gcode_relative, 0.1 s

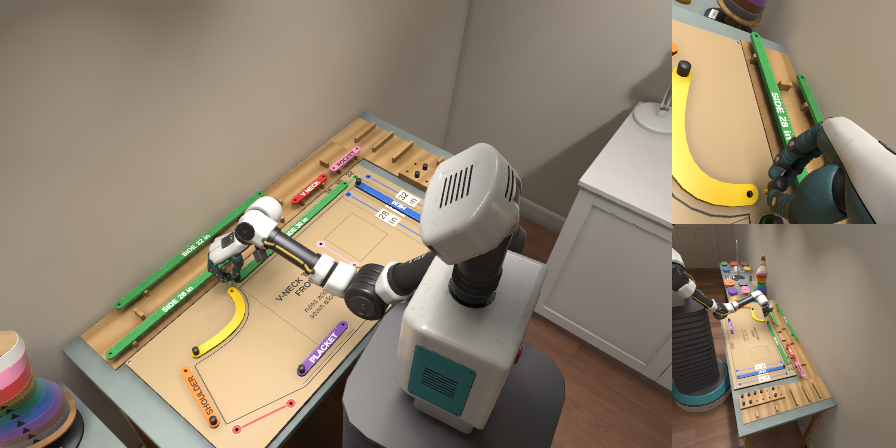R 598 -109 69, 2 2 -100, 77 63 3, 8, tips 15 35 124, 24 57 126, 7 58 125, -10 43 56, -22 42 52. Base. Camera -65 522 1248, 32 -58 -75, -87 -48 0

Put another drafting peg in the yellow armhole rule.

G91 G1 X0.0 Y0.0 Z0.0 A0.0 B0.0 C0.0 S0.0
M100 (thumb) 0.0 -1.5 0.5
M100 (middle) 0.1 1.0 0.0
